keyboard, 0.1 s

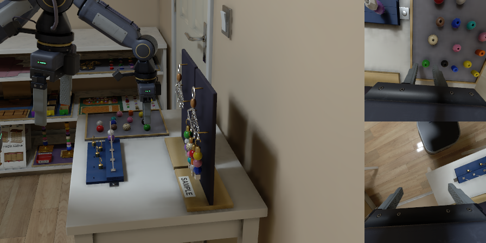R -252 326 855, -12 99 0, 14 2 99, 110. L -110 549 1360, 0 100 0, -16 0 99, 35. Base. Camera 594, 0 38 92, 100 0 0

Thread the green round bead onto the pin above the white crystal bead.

L> f2
